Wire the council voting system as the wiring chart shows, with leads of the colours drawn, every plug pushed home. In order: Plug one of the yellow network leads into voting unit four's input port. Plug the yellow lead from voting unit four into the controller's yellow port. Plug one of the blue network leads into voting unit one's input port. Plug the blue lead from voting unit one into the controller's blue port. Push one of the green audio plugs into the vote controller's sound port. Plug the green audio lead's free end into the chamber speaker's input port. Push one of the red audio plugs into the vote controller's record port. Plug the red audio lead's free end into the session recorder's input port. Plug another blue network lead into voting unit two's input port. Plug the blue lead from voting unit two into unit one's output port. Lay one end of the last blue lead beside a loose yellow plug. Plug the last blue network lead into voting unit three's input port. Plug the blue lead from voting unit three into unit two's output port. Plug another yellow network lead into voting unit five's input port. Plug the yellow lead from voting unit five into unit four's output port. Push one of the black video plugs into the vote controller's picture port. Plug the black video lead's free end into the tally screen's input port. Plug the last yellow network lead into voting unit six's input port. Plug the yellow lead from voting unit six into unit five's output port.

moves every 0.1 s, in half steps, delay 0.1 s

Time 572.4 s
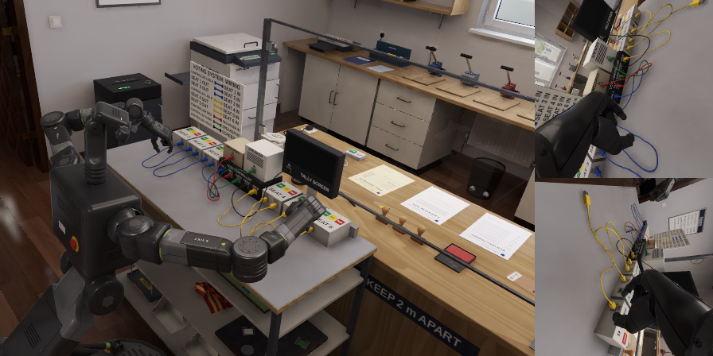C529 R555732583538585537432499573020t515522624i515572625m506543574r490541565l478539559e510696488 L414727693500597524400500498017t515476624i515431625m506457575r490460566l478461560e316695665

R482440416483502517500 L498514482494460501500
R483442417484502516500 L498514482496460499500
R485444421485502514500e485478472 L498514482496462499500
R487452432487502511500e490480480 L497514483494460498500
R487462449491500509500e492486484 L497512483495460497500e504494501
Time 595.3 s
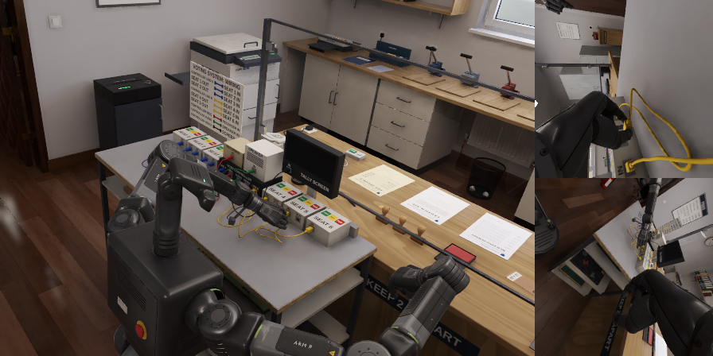C529 R617716481525594523433500574020t515522624i515572625m506543574r490540566l479539559e573691402 L544757618557569545434506575003t514466624i516441626m507455563r490457556l478458551e440686597

L527494527e534520497
L512500514e516516499
L504498505500500500500e507510500
L500494503
hold
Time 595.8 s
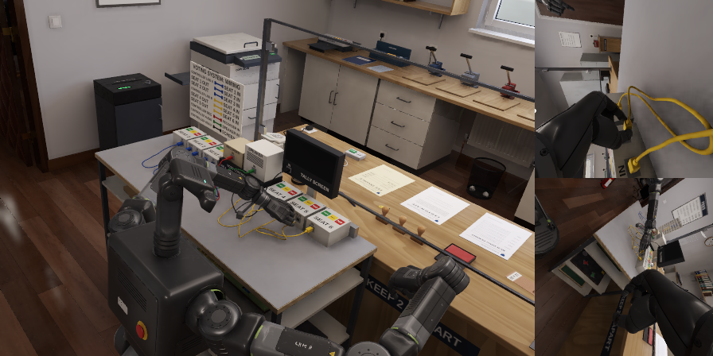C529 R617715481525594523433500574020t515522624i515572625m506543574r490540566l479539559e573690402 L550757623559569543437506577003t514466624i516441626m507455563r490457556l478458551e444688597

hold
hold
hold
hold
hold
Lt505479492i504519492
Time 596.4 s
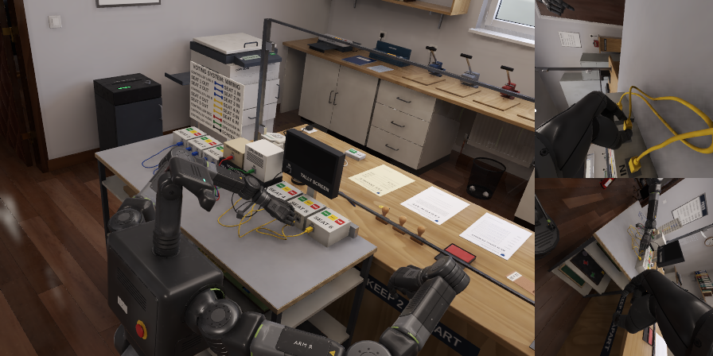C529 R617715481525594523433500574020t515522624i515572625m506543574r490540566l479539559e573690402 L550757623559569543437506577003t514466624i516441626m507455563r490457556l478458551e444689597

L499498502501502498500
L500498503502506497500
L503498507501510496500
L504498508501510496500e503524502
L504498508502508497500e505526503
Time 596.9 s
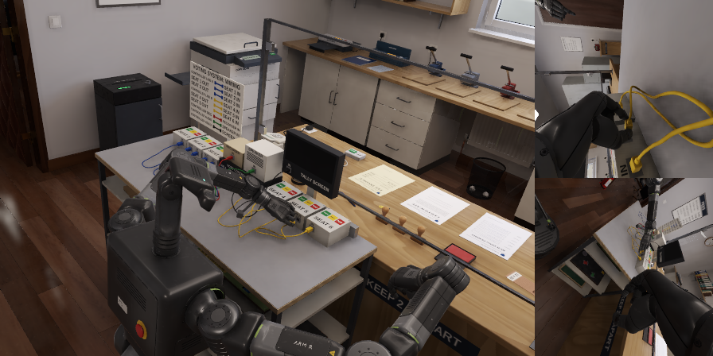C529 R617715481525594523433500574020t515522624i515572625m506543574r490540566l479539559e573690402 L551757624563567540441507580003t515466624i520441626m507455563r490457556l478458551e445691597

L504500508e506520502
L506494509501502498500t506479492i500520492e516508499
L505500506
L507496507
L505498506
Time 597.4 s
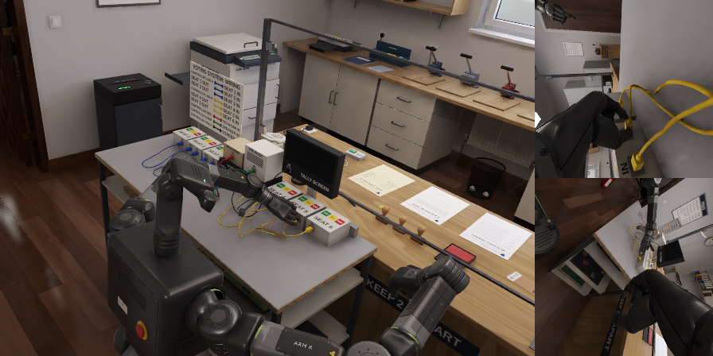C529 R617715481525594523433500574020t515522624i515572625m506543574r490540566l479539559e573690402 L553757626564566539443506582003t516466624i520441626m507455563r490457556l478458551e447694597

L506498509
Le504514501
Lt504481493i499522491
hold
L502498504
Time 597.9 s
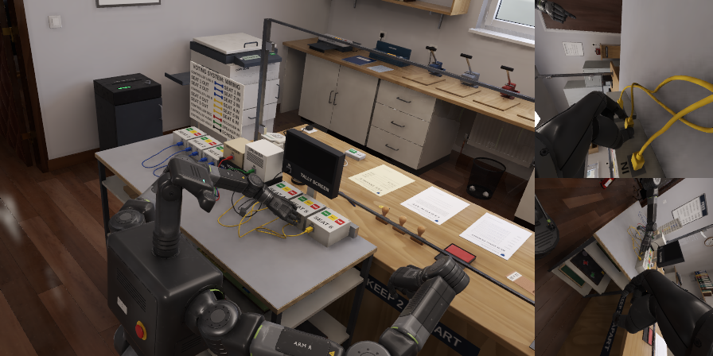C529 R617715481525594523433500574020t515522624i515572625m506543574r490540566l479539559e573690402 L554757626564566539443506582002t521465624i516440626m507455563r490457556l478458551e447696597

Lt500481493i503520492
hold
hold
L493498500t497481493
L486498492
L479496488
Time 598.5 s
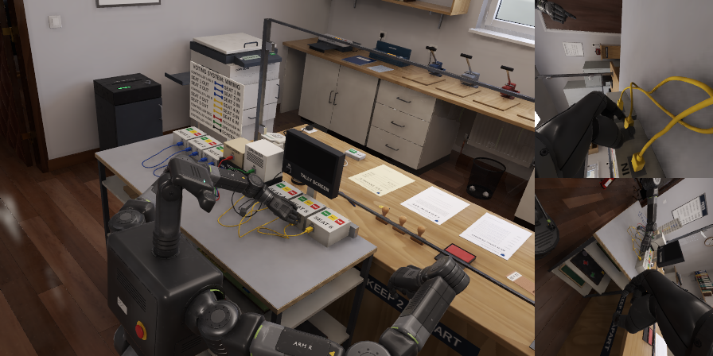C529 R617715481525594523433500574020t515522624i515572625m506543574r490540566l479539559e573690402 L553757626564566540443506582002t520465624i515441626m507455563r490457556l478458551e446695597

L479496485
L484496488
L490498493
L495498497t497481493
hold
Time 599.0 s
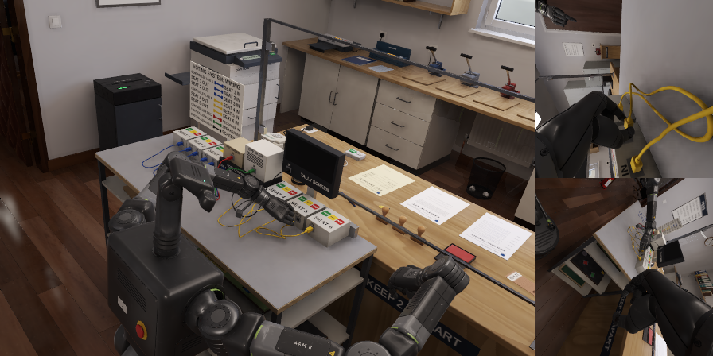C529 R617715481525594523433500574020t515522624i515572625m506543574r490540566l479539559e573690402 L550757624564566540443506582002t520465624i515440626m507455563r490457556l478458551e442694598

hold
hold
hold
L502496504504504505500t498481493i504521492
L504496508509506509500
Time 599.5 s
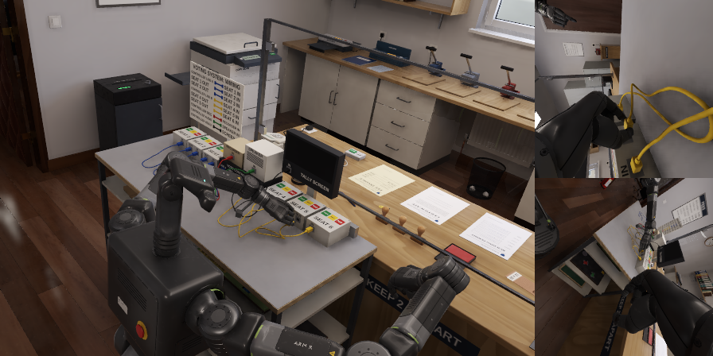C529 R617715481525594523433500574020t515522624i515572625m506543574r490540566l479539559e573690402 L550757624564566540443506582003t518465624i515440626m507455563r490457556l478458551e443693598

L509494509512508511500
L507496507511506513500
L507494507507504507500e522498493
L506496509e511512498
L505498511t503482494i502522491e510516500
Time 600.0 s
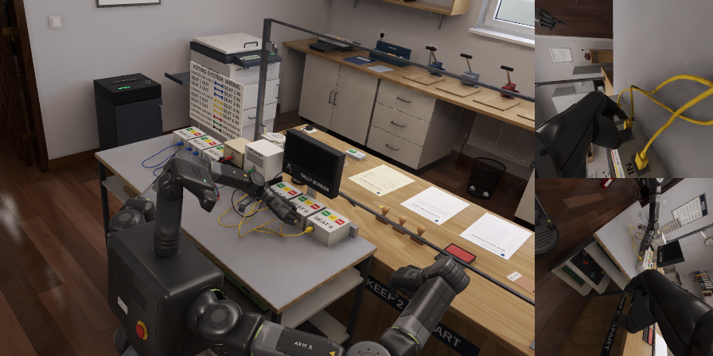C529 R617715481525594523433500574020t515522624i515572625m506543574r490540566l479539559e573690402 L552756626560568542447495585002t514465624i517440626m507455563r490457556l478458551e448692596

L506500509500500500500e511514498
L507496507e511512498
L507496507e511510498
L506496509e508510499
L506498509
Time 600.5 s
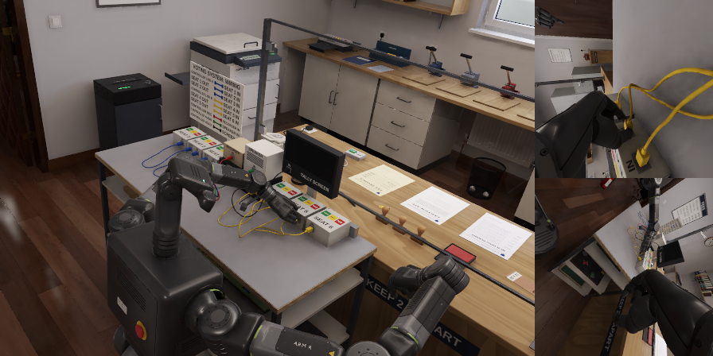C529 R616715481525594523433500574020t515522624i515572625m506543574r490540566l479539559e573690402 L553757627560569541448495585003t516466624i516441626m507455563r490457556l478458551e450694596

hold
hold
L499500502t500480492i504520492
L491498496
L485498490
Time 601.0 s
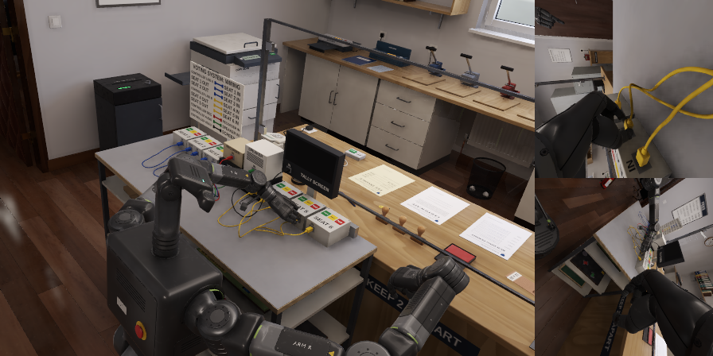C529 R616715481525594523433500574020t515522624i515572625m506543574r490540566l479539559e573690402 L553756627560568541447495585003t516466624i518441626m507455563r490457556l478458551e449694596

L480498486
L482496487
L489496492t504481493i500521491
hold
hold
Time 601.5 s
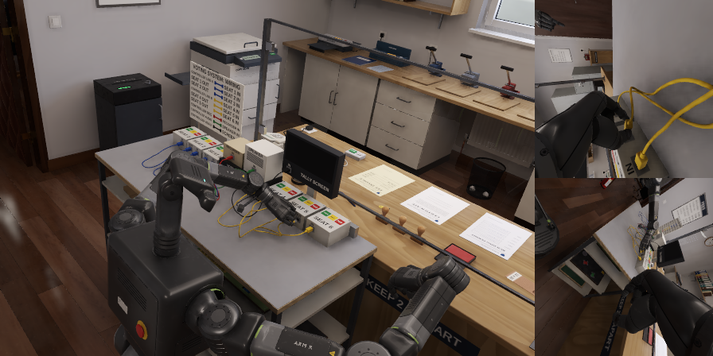C529 R616715481525594523433500574020t515522624i515572625m506543574r490540566l479539559e573690402 L550756625560568542447495585003t514465624i518441626m507455563r490457556l478458551e445692597

Lt505481493
hold
L496498499
hold
hold
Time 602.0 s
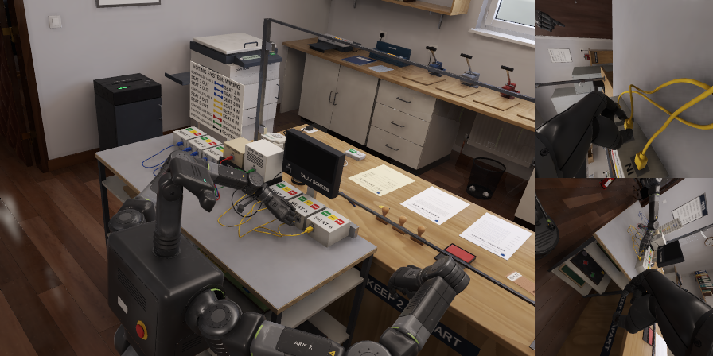C529 R617715481525594523433500574020t515522624i515572625m506543574r490540566l479539559e573690402 L550756625560568542447495585003t516466624i517441626m507455563r490457556l478458551e445692597

L499498502497494498500
L500498503492488494500
L500498503490486493500
L499498502491486491500
L499498502491486491500
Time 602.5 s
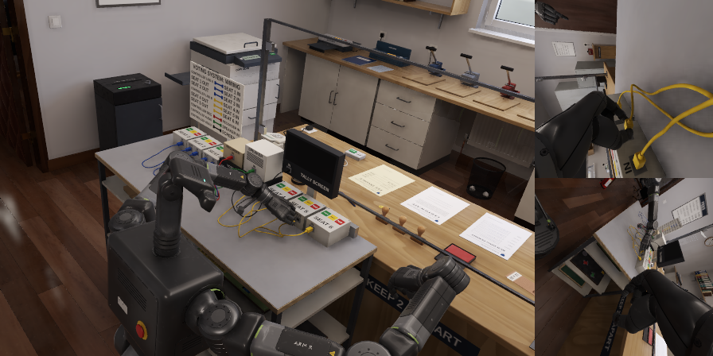C529 R617715481525594523433500574020t515522624i515572625m506543574r490540566l479539559e573690402 L551756625559568543441501581003t516466624i517441626m507455563r490457556l478458551e443693598

L500498503490486493500
L504498505493490495500
L505498506
L507498507
L507498507
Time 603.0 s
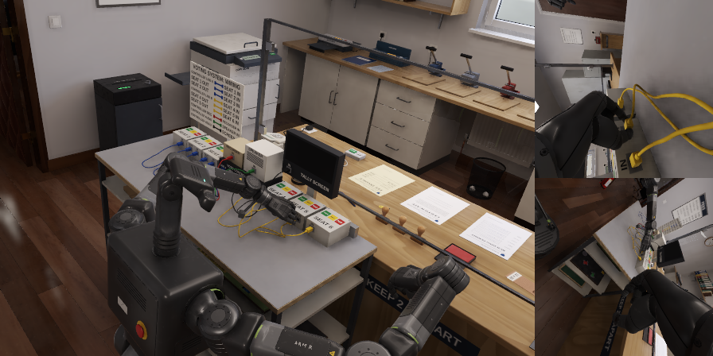C529 R617715481525594523433500574020t515522624i515572625m506543574r490540566l479539559e573690402 L552756626559568544435508575003t516466624i517441626m507455563r490457556l478458551e443695598

L505498506
L504496508
hold
hold
L500498503
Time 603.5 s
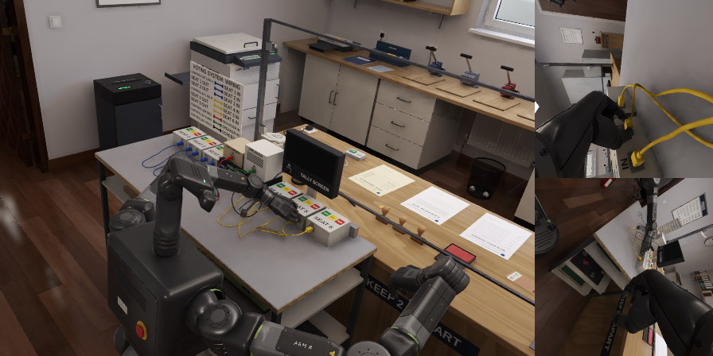C529 R617715481525594523433500574020t515522624i515572625m506543574r490540566l479539559e573690402 L553756627559568544435508575003t517466624i517441626m507455563r490457556l478458551e445696597

hold
hold
L499498504
hold
hold
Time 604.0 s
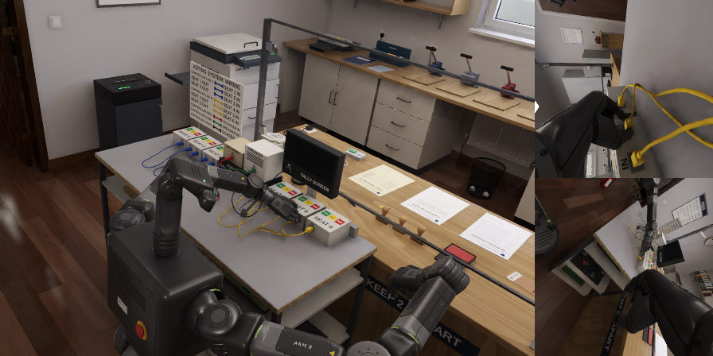C529 R617715481525594523433500574020t515522624i515572625m506543574r490540566l479539559e573690402 L553756628559568544435508575003t517466624i517441626m507455563r490457556l478458551e445696597

L501500508t504472488i504529486
L502500514t504468485i505532483
L504500518
L502500521
L503500524
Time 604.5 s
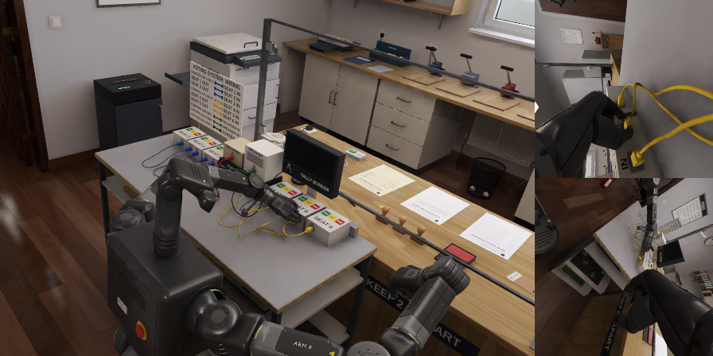C529 R617715481525594523433500574020t515522624i515572625m506543574r490540566l479539559e573690402 L554757628559568543435508576002t518465624i516441626m507455563r490457556l478458551e447697597

L503500527
L505500528
L504500525t501470486i506534483
L508500520
L509500519
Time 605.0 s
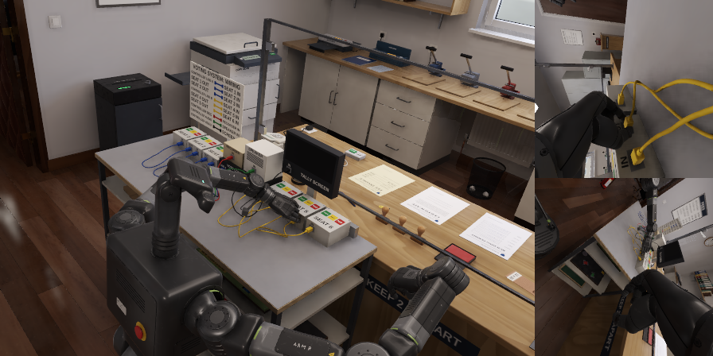C529 R616715481525594523433500574020t515522624i515572625m506543574r490540566l479539559e573690402 L555757629559568542436508576001t519463623i516439626m507455563r490457556l478458551e448698597

hold
L505500513
hold
L502500514
hold
L500500510t500485494i502519493
L499498504500500500500t499500500i500501500
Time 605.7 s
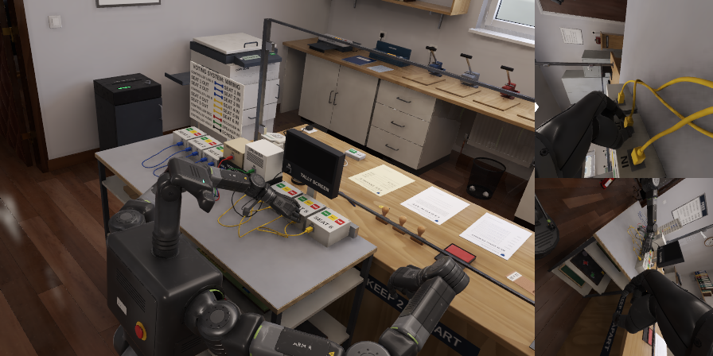C529 R616715481525594523433500574020t515522624i515572625m506543574r490540566l479539559e573690402 L555757630559568543435508576001t519463623i516439626m507455563r490457556l478458551e449698597

L497498500t500501500i500499500
Lt500501500i501499500
L492490494t500501500i500498500
L480476483t500502500i500498500
L466458476499496502500t499509500i500493499m500502503r500500503l501502502
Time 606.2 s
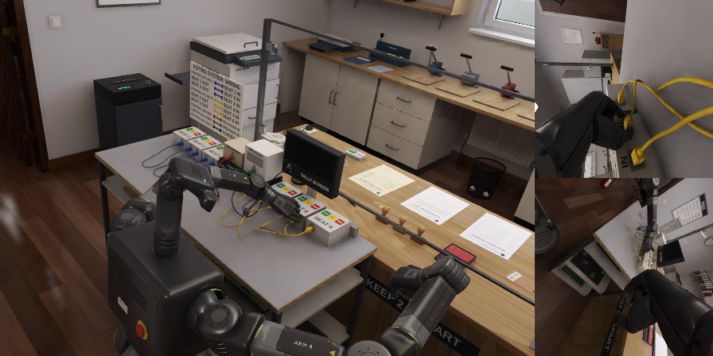C529 R617716482525594523433500574020t515522624i515572625m506543574r490540566l479539559e573690402 L555756629559568543435508576006t518466624i516436626m507455563r490457556l478458551e446695597

L453442469497490505500t497513500i499492499m500502507r500501504l500501503
L444428475494486508500t497509501i499495500m500502507r500502507l501502506
L440418484492480511500i499498500m499500506
L438416497490476515500m499499505r500499503l500500503e457408477
L437418506488474516500m500500502r500500502l500500502e458418473
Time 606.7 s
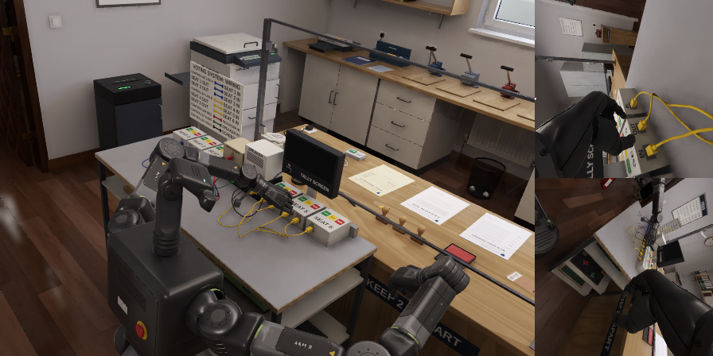C529 R616715481525594523433500574020t515522624i515572625m506543574r490540566l479539559e573690402 L542740623549573547426507567020t515478624i515428626m506457571r490459563l479461557e433674595

L428428515487474515500m500500502r500500502e453434473
L420440519485474514500e445452478
L409458524485472514500r500501501l501500501e434480490
L403474529485472514500r500501501e427498495
L400484529483474513500e428510498
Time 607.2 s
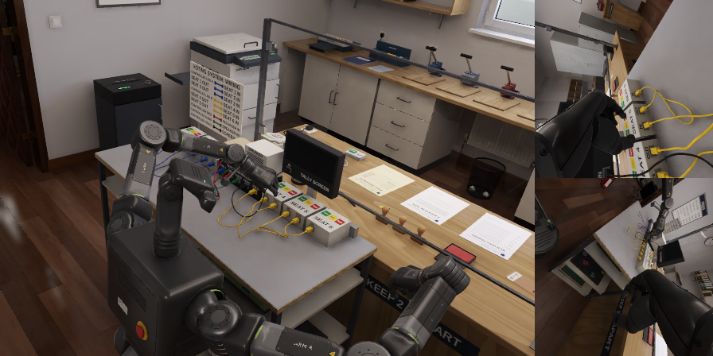C529 R617715481525594523433500574020t515522624i515572625m506543574r490540566l479539559e573690402 L519725629527585546411503546020t515478625i515428626m506457574r490460566l479461559e417664591

L404482527485476511500e429514496
L416478521489480509500e435518495
L432478516491484506500e449518496
L450484511494490505500e465516497
L471488506496494502500e480512500
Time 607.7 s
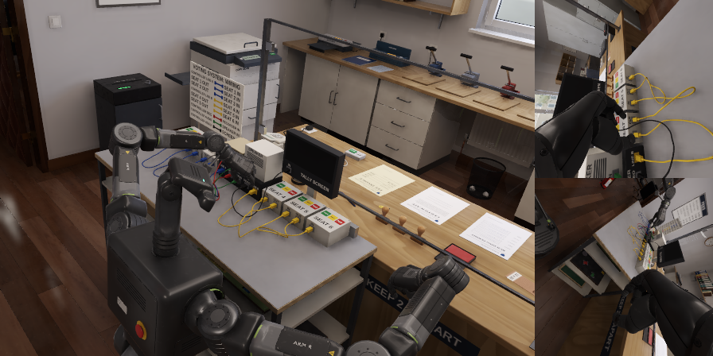C529 R616715481525594523433500574020t515522624i515572625m506543574r490540566l479539559e573690402 L500721634515590541405501532020t515478625i515428626m506457574r490460566l479461559e402669590

L486492502e487510501
hold
hold
hold
hold
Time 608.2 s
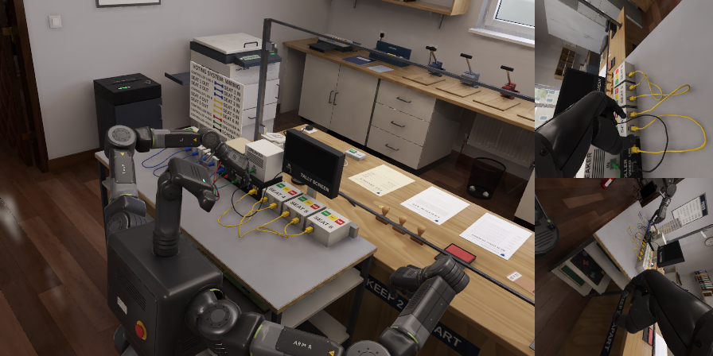C529 R616715482525594523433500574020t515522624i515572625m506543574r490540566l479539559e573690402 L498720634513591540405501530020t515478625i515428626m506457574r490460566l479461559e400670590

hold
hold
hold
hold
hold
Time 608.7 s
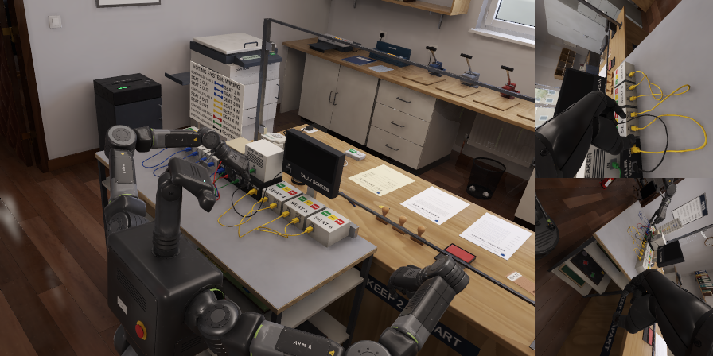C529 R616715482525594523433500574020t515522624i515572625m506543574r490540566l479539559e573690402 L498720634513591540405501530020t515478625i515428626m506457574r490460566l479461559e400670590

hold
hold
hold
hold
hold
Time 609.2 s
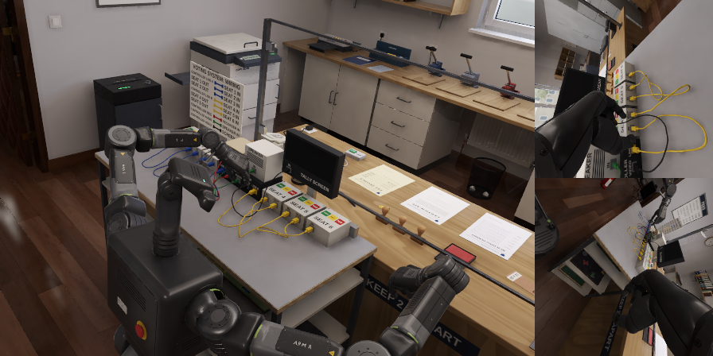C529 R616715482525594523433500574020t515522624i515572625m506543574r490540566l479539559e573690402 L498720634513591540405501530020t515478625i515428626m506457574r490460566l479461559e400670590

done
